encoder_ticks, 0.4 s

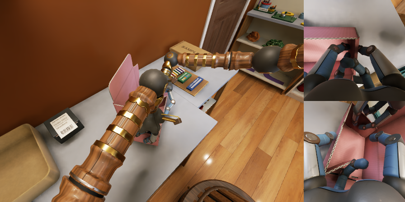R joints 41 49 -81 62 114 -81 -8, 678 -78 59, -26 86 -45, 96 29 -1, 189, tips 0 -81 178, 72 0 179, -6 128 168, 26 0 113. L joints 31 57 -94 105 52 -104 60, 588 65 71, 4 18 -98, -98 22 0, 24, tips 0 17 182, 26 -5 184, 5 -26 184, 26 0 113. Torso joints 405. Base. Camera 379 229 623, 44 -46 -77, -73 -68 -1
2519,2608,1128,2757,3349,1130,1959,189,0,-81,178,72,0,179,-6,128,168,26,0,113,2406,2699,979,3245,2638,863,2730,24,0,17,182,26,-5,184,5,-26,184,26,0,113,405,0,0,2048

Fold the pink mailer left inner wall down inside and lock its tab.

2520,2608,1125,2764,3344,1132,1955,195,0,-108,174,72,0,179,-4,136,162,26,0,113,2401,2699,985,3236,2644,861,2730,7,0,-11,164,11,0,177,0,-12,178,26,0,113,405,0,0,2048
